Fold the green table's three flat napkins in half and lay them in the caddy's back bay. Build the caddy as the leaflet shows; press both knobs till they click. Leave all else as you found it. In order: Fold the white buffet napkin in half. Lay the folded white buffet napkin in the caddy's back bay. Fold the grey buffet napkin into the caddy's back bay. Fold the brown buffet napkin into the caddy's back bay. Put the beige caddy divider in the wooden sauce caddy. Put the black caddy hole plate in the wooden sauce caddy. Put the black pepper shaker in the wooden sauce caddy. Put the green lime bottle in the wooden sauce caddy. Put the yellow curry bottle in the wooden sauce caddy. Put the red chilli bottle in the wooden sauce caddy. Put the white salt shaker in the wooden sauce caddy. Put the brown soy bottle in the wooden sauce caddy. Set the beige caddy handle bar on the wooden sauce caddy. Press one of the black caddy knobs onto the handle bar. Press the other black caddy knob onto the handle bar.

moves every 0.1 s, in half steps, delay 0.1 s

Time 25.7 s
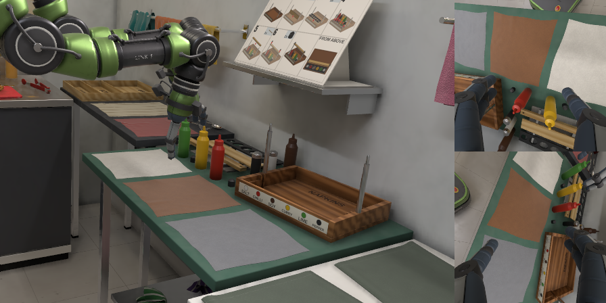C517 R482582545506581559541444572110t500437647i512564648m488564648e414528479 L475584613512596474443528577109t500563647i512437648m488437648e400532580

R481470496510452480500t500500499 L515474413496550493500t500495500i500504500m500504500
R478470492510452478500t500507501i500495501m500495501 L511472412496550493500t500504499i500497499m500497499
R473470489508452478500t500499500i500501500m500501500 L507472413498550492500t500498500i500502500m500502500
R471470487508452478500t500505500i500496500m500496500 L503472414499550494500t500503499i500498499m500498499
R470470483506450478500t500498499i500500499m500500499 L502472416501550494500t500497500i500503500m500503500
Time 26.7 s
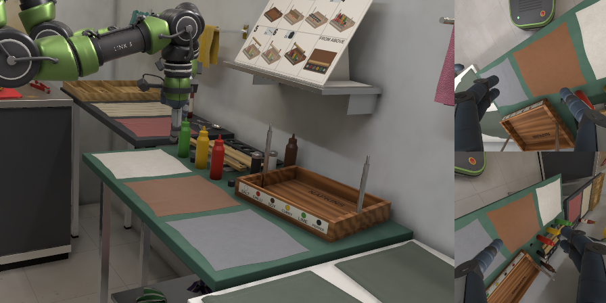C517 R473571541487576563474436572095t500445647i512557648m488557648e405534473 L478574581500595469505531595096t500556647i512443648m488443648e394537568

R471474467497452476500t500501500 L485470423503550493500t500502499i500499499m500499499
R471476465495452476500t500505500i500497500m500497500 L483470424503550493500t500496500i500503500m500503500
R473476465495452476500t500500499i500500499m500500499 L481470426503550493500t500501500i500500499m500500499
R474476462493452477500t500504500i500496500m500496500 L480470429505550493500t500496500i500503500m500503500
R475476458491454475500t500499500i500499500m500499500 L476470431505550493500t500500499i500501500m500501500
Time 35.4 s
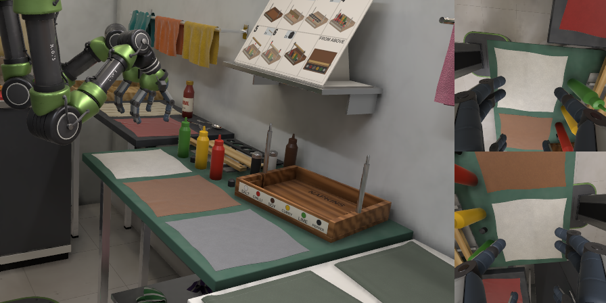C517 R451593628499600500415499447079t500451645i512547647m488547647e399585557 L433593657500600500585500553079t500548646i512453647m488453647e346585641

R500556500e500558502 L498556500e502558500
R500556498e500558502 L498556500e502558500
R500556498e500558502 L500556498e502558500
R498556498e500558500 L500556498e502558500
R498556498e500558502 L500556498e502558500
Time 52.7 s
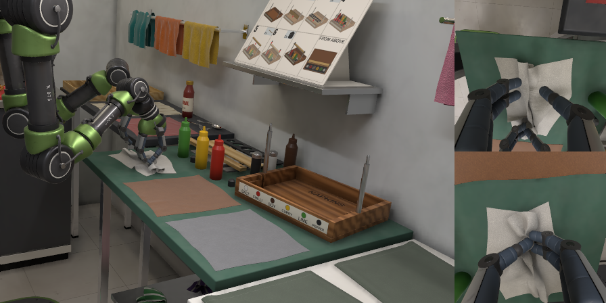C517 R452628628499600499415499447000t500495642i512507644m488507644e396609552 L434620656499600500586501552028t500523645i512478646m488478646e346609641

R500514498
L500502498
hold
hold
hold
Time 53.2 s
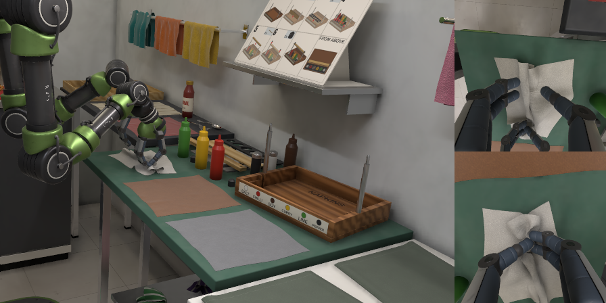C517 R452630628499600500414499448000t500496641i512507644m488507644e396609551 L434621656499600500586501552033t500526645i512476646m488476646e346609641

Rt500514493
hold
L498500500t500504500i500495500m500495500
L494506501500498500500
L490512502t500507500i500493500m500493500
L486522503t500507500i500493500m500493500
L488528502500498500500
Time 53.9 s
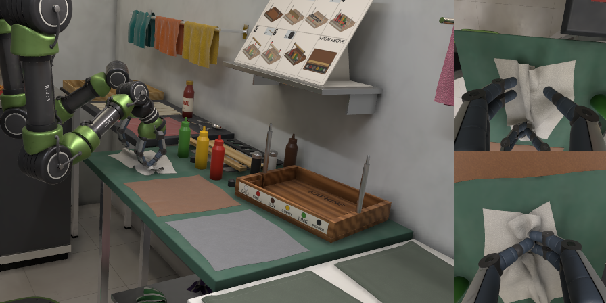C517 R452630628499600500414499448000t500496641i512507644m488507644e396609551 L434622656499600499585501552045t500531645i512470646m488470647e345609641

L490534502
L494534501
L498532500
L498528500
L500522500
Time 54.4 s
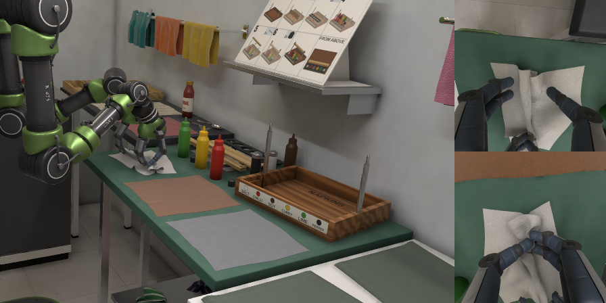C517 R452630628499600500414499448000t500496641i512507644m488507644e396609551 L432628656499600499585501553052t500535645i512466646m488466646e341609641

L498514500
hold
hold
L500500498
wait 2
R498504500 L500500500
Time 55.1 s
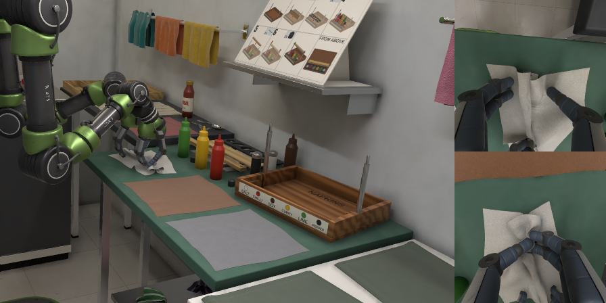C517 R452630628499600500414499448000t500496641i512507644m488507644e396609551 L432631656499600499585501553052t500535645i512466646m488466646e339609641

L500502500
R498502500
L498504500
R498500498t500512493i500488495m500488495 L498504498t500505500i500496500m500496500
Rt500505498i500495498m500494498 Lt500506500
Rt500495503i500502502m500502502 Lt500507500
Rt500490504i500505502m500505502
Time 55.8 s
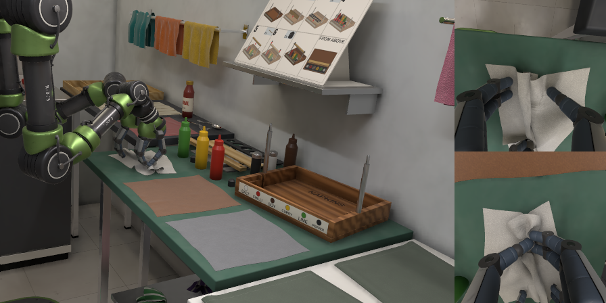C517 R451630628499600500414499448000t500496641i512507644m488507644e396609552 L432631656499600500585501553056t500536645i512463646m488463646e339609641

Rt500489504i500506502m500506502 L500502500t500506500
Rt500488504i500506502m500505501
Rt500487502i500507501m500507500 Lt500509500i500494500m500494500
Rt500491501m500505500 Lt500509500i500494500m500493500
Rt500497500i500503500 Li500493500m500493500
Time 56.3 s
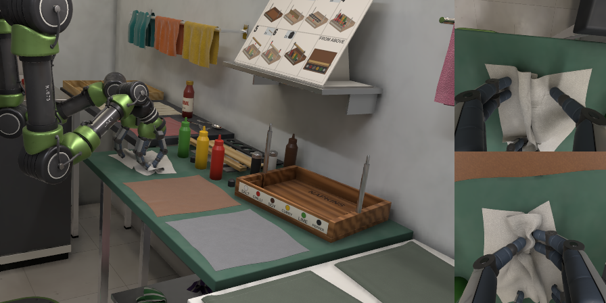C517 R452630628499600499414499448014t500483646i512514647m488514646e396609552 L433631656499600500585501553063t500541645i512461646m488462646e339609641

R500500500t500502499 Lt500505500
Rt500499499i500505500m500505500 Lt500507500i500492500m500492500
R500502500 Lt500506501i500493500m500492500
Li500494500m500493500
L498504500i500498500m500498500
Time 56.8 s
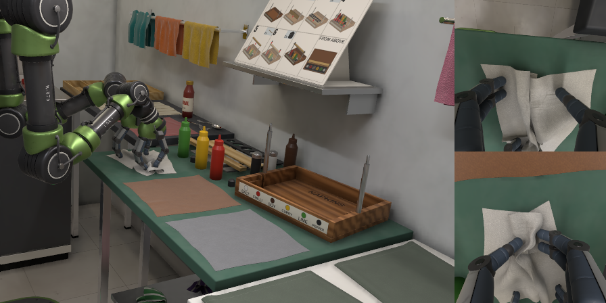C517 R452631628499600499414499448025t500478645i512520647m488520646e396609552 L433631656499600499585501553081t500551645i512452646m488452646e339609641

L498504500t500495500i500505500m500506500
R498502498 Lt500487499i500512500m500512500
L498502500t500479498i500517499m500517499
Lm500515499
Rt500494501i500505500m500505501 L498500498t500489499m500509500
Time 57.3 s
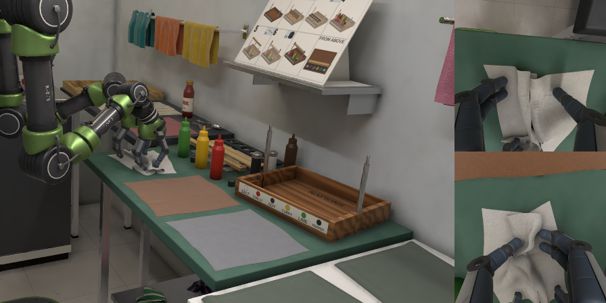C517 R452631628499600499414499448027t500478645i512522647m488522646e396609551 L433631657499600500585501553066t500542645i512459646m488459646e339609641

Rt500493501m500506501 L498498498t500503501i500497501m500497501
R500502498t500493501m500505500 L498496498t500515501i500487501m500486501
Rt500494500 Lt500518501i500484501m500484501
R500502500 Lt500517500i500488500m500488500
Lt500508500
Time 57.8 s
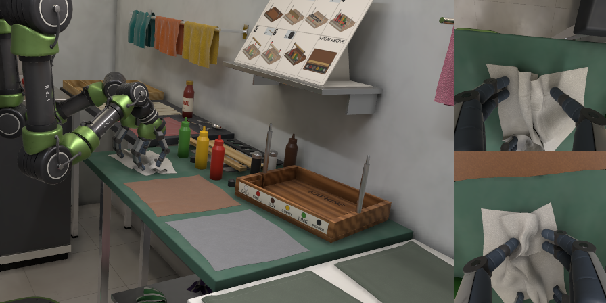C517 R451631628499600500414499448037t500472646i512527647m488527647e395609551 L432631656499600499585501553072t500544645i512456647m488456647e339609641

Lt500502500
Rt500501500i500498500m500498500
Rt500505499i500495499m500496499 Lm500499500
Rt500508498i500493498m500494498
Ri500495499m500496499 L498502498t500504500i500496500m500495500
Rt500501500i500501500m500501500
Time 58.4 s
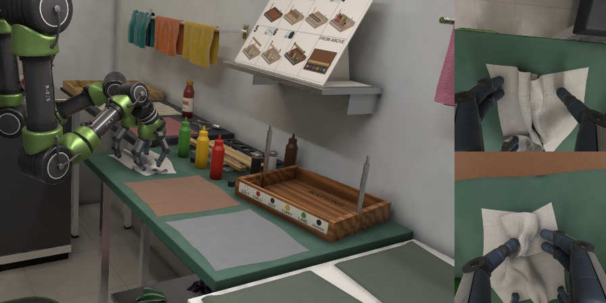C517 R452631628499600499414499448032t500474644i512523646m488524646e395609551 L433631657499600499585501553085t500552645i512450647m488450647e339609641

Rt500493502i500508501m500507501 L498504498t500503500
Rt500491502i500510501m500509501 L498504498i500498500m500499500
Rt500491502m500507501 L500504500
Rt500492501 Lt500502500
hold
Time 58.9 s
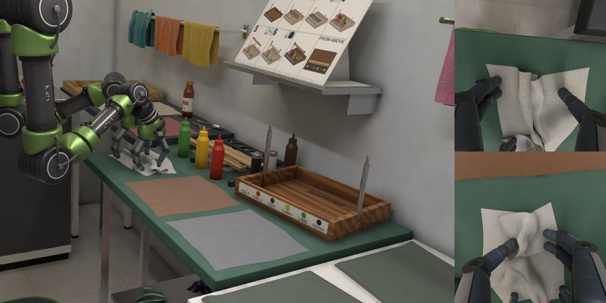C517 R451631628499600500414499448042t500471645i512530646m488530646e395609551 L432631656499600500585501553091t500554646i512447647m488446647e339609641

Rt500495500
Rt500491500i500505500m500505500 Lt500507500i500494500m500495500
Rt500491500 Lt500508500m500494500
L498502498t500508499i500493499
Rt500495500 L498502498t500506499m500495499
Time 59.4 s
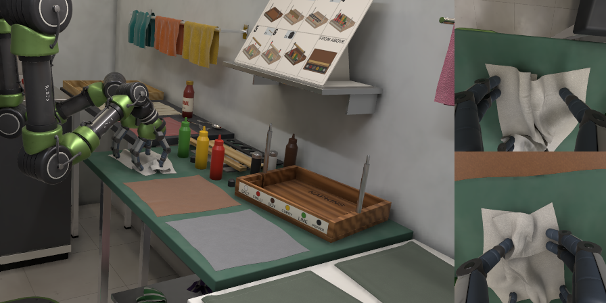C517 R452631628499600500414499448054t500462645i512534646m488533646e395609551 L433631657499600500585501553097t500558646i512444647m488444647e339609641

Rt500492500i500505500m500507500 Lt500510499i500494500m500495500
R498502498i500505500m500508500 Lt500508499i500497500m500495499
Rm500508500 Li500499500m500495499
Rm500506500 Lm500499500
Rt500494500i500506500m500510500 Lt500505499i500497500m500497500
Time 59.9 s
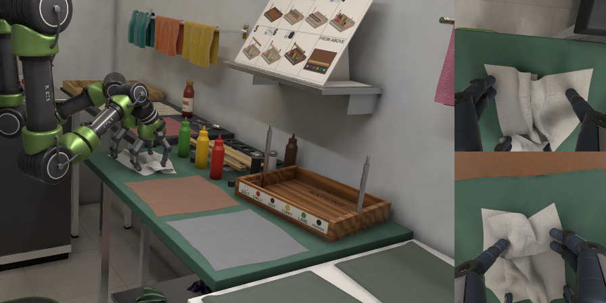C517 R452631628499600500414499448067t500455645i512539646m488539646e395609551 L432631656499600500585501553113t500567645i512437646m488437646e339609641

Rm500510500 L498502500t500505500
hold
Lt500501500
Rt500494500i500505500m500508500 L500504498t500503500i500496500m500496500
R500502500i500505500
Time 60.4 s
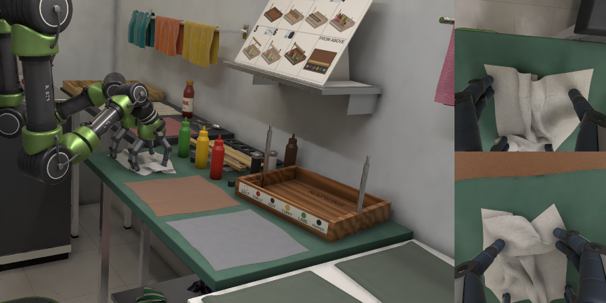C517 R451631628499600500414499448080t500450645i512545646m488549646e395609551 L432632656499600500585501553121t500572645i512434646m488434646e339609641

L500502500
Lt500502500i500498500
Rt500493499i500505500m500509499 Lt500506499i500494500m500496500
Ri500505500 Li500493500
hold
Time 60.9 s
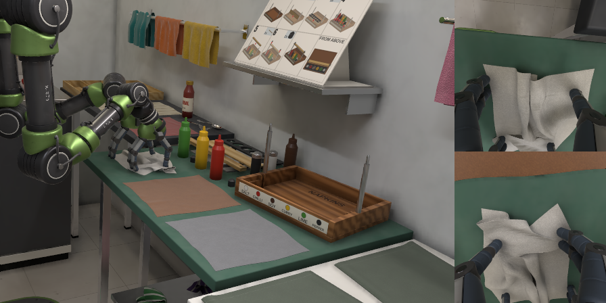C517 R452631628499600500414499448090t500445645i512550647m488553647e395609551 L432632656500600500585500553126t500574645i512428646m488429646e339609641

Rt500497500 Li500500501
R498502498t500500501i500499500m500501500 Lt500501500i500502501
Rt500507501i500497500m500495501
Rt500511501i500494500m500491501 Li500502500
Rt500513501i500492500m500490501 Lt500499500
hold
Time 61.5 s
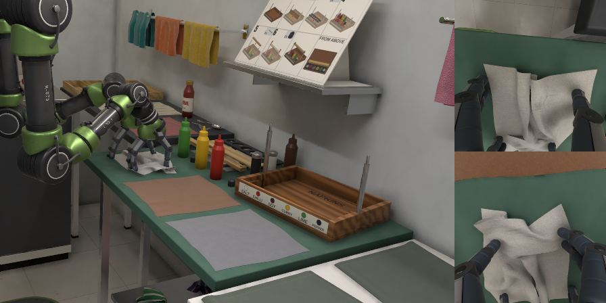C517 R452631628499600500414499448092t500444645i512550646m488557646e395609551 L432632656500600500585500553126t500578645i512425647m488426646e339609641

Rm500494500
Rt500504500i500498500 L498502498t500498501
Ri500498500m500496500
Rm500497500 L498502498t500498501
Rt500503500 Lt500497501
hold
